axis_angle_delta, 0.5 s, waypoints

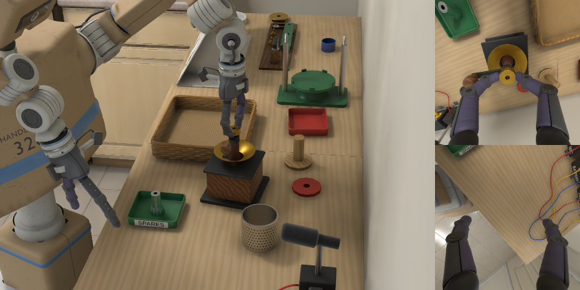R 349 -151 200, 27 11 -96, 94 -26 24, 126, tips 0 -74 146, 0 74 147. L 420 273 184, 1 1 -100, -10 99 1, 24, tips 0 20 146, 0 -20 146. Base. Camera 1130 -925 1025, -45 71 -54, 86 52 -3

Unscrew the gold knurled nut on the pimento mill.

right position: 0.0 0.1 0.0; rotation: 0.82 0.57 0.01 0.4
left position: -0.1 0.0 -0.1; rotation: 0.00 0.00 1.00 62.9; gripper: 0.8; thumb: 0.0 -1.2 -0.4; index: 0.0 1.6 -0.6
base: 0.0 0.0 0.0
